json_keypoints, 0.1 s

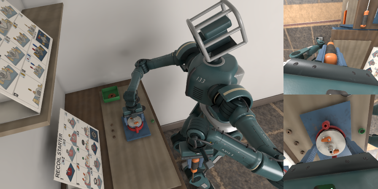R 456 -90 64, 1 0 -100, -100 -1 -1, 91. L 295 390 283, -1 4 -100, 98 -20 -2, 29. Base. Camera 523 754 1030, -12 -74 -67, -97 24 -10
{"right": {"points": [455.4, -89.9, 183.7, 511.3, -89.2, 64.0, 400.7, -90.2, 63.4]}, "left": {"points": [296.5, 386.2, 402.6, 319.2, 385.4, 282.3, 271.4, 395.4, 283.1]}, "base": [0.0, 0.0, 0.000]}

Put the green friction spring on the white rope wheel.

{"right": {"points": [455.4, -90.1, 182.9, 517.4, -89.4, 63.3, 395.1, -90.3, 62.4]}, "left": {"points": [296.8, 386.0, 403.0, 305.6, 388.2, 282.9, 285.5, 392.4, 283.2]}}
